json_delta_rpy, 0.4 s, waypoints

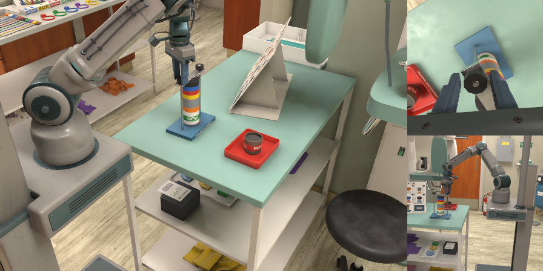R 510 -45 222, 0 0 -100, 40 92 0, 38. Base. Camera -455 -750 820, 69 44 -57, 54 -84 0

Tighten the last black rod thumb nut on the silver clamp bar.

{"arm": {"position": {"x": 0.8, "y": 0.2, "z": -0.6}, "rotation": {"roll": -0.1, "pitch": 0.0, "yaw": 40.0}, "grip": 0.16}}
